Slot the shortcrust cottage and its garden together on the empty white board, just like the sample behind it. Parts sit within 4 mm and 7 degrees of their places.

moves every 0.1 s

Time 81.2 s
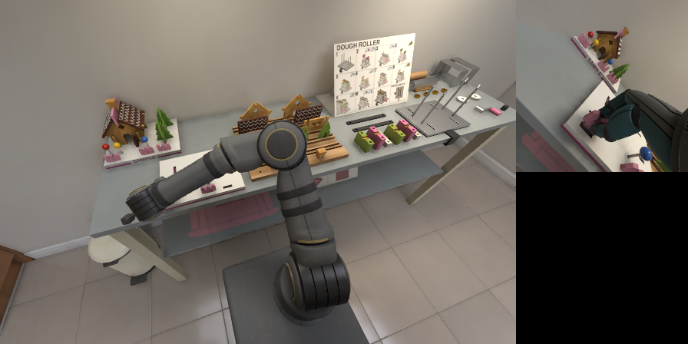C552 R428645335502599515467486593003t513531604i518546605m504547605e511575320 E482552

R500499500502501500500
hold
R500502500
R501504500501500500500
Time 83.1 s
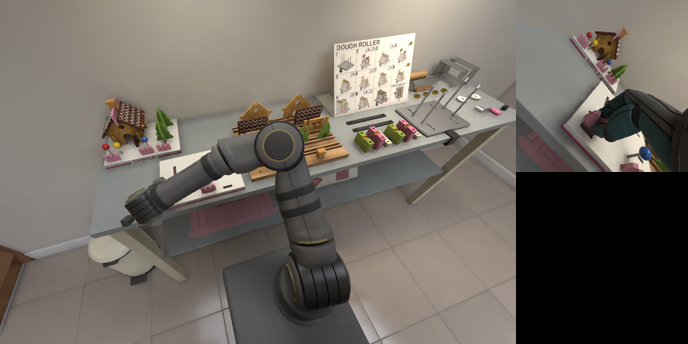C552 R428645335502598518468484593003t513531604i518546605m504547605e509575320 E482552

R501498501501501499500
hold
R501500502501501499500
R501503501501501500500
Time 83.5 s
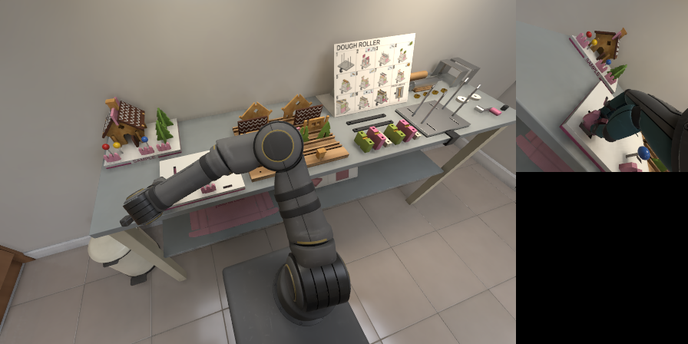C552 R428645335504598519468484593003t513531604i518546605m504547605e509574319 E482552

R501505501
R501506500
R500499501
R500499501t503513495m500495497
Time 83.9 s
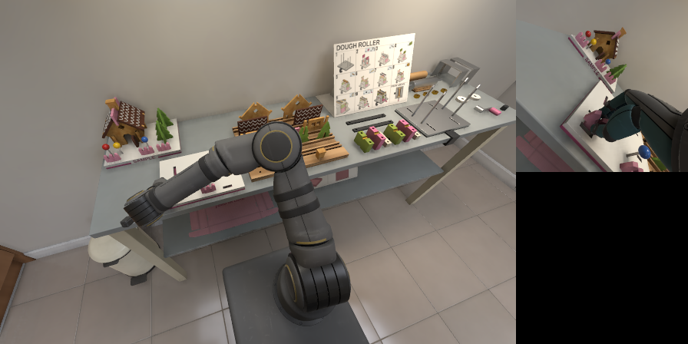C552 R428646336503598519469482593003t513531604i518546605m504547605e508575319 E482552

hold
hold
hold
hold
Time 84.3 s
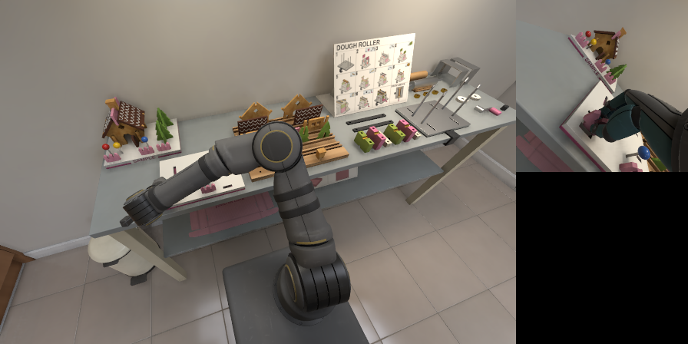C552 R428645336504598519469483593003t514531604i518546605m504547605e508574319 E482552

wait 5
R501500501
R501499500501500500500
R501498500502500500500
hold
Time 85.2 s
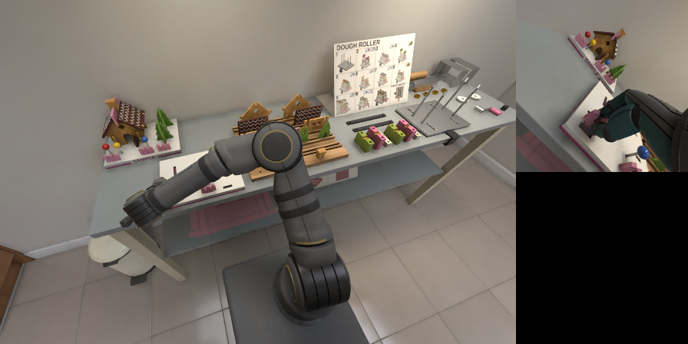C552 R428645335504598520469482593003t514531604i518546605m504546605e508574319 E482552

R501498500502500501500
R501499499502500501500
R501499499503500501500
R500500499
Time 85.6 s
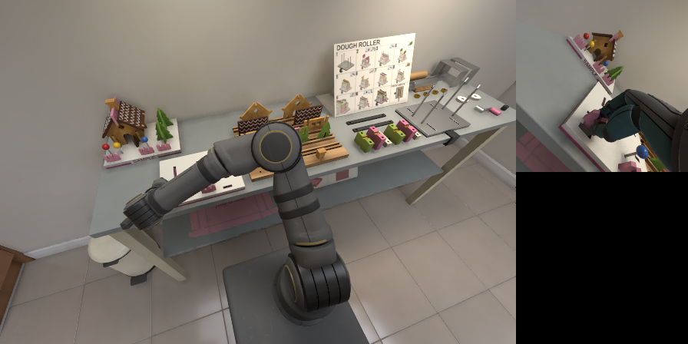C552 R428645335503597523469479593003t514531604i518546605m504546605e508574318 E482552

R500501499502500500500
R501503500
R501505500
R501506500
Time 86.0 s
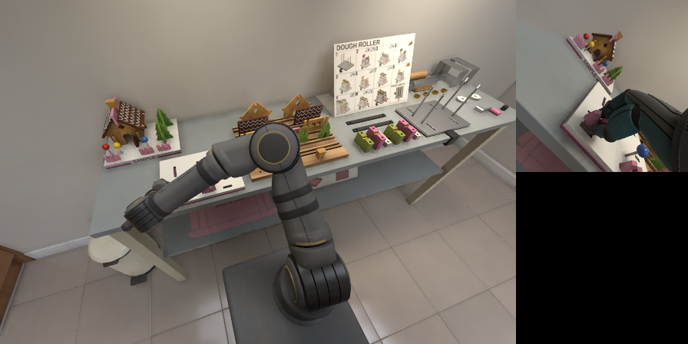C552 R428646335503597525469477592003t514531604i518546605m504546605e507574318 E482552

R500500501
R500499501
hold
Rt501513496m500496499
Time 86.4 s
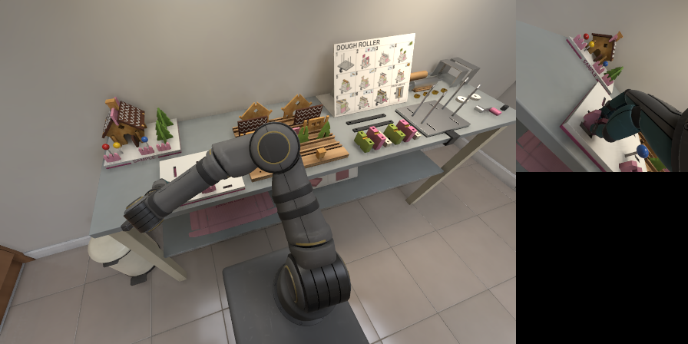C552 R428645335503597525469477592003t514531604i518547605m504546605e507574318 E482552

hold
hold
hold
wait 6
R500498501
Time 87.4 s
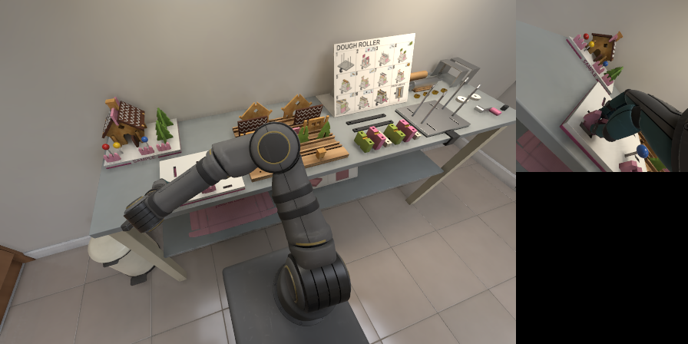C552 R428645335503597525469477592003t513531604i518547605m504547605e507574318 E482552

R500498502499500499500
R500498503499501498500
R500501503
R500503502
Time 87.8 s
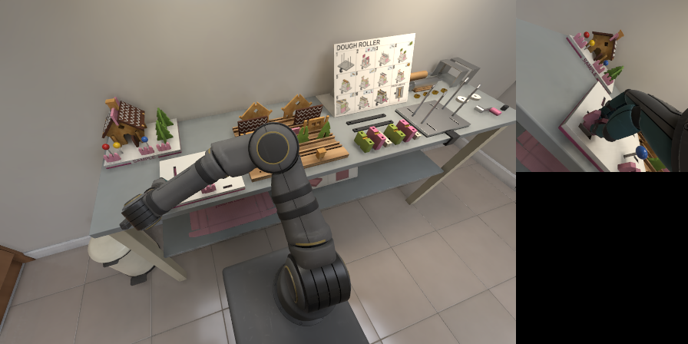C552 R428645336505597524470479593003t513531604i518546605m504547605e507574318 E482552

R501505502
R501506501
R500499501
hold
